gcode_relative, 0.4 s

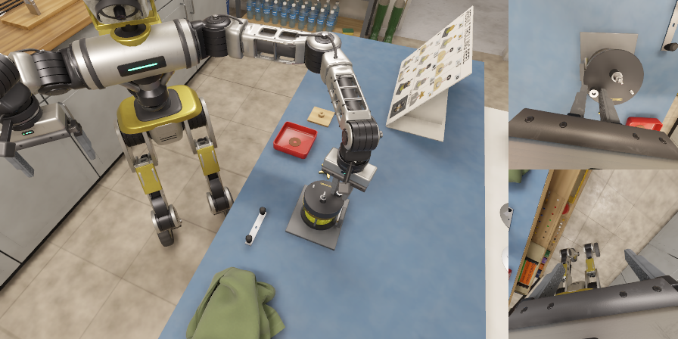R 344 -211 309, 0 0 -100, 0 -100 0, 110. L 531 377 121, 0 0 -100, -84 -55 0, 22. Base. Camera 862 25 793, -57 21 -79, 36 93 -2

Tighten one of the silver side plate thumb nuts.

T2 G91 G1 X-0.1 Y-1.3 Z-0.5 A0.1 B-0.1 C48.8 S22.1
